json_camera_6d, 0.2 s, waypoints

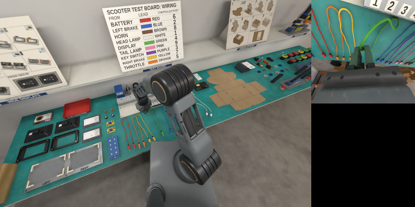R -73 56 753, 9 64 76, 72 -56 40, 12. Base. Head 0 55. Camera 1559, 0 -57 -82
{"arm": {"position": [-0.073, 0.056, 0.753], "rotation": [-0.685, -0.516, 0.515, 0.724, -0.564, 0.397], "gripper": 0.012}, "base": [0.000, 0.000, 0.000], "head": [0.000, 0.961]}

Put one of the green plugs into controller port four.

{"arm": {"position": [-0.058, 0.010, 0.770], "rotation": [-0.727, -0.617, 0.302, 0.682, -0.598, 0.421], "gripper": 0.000}, "base": [0.000, 0.000, 0.000], "head": [-0.002, 0.959]}
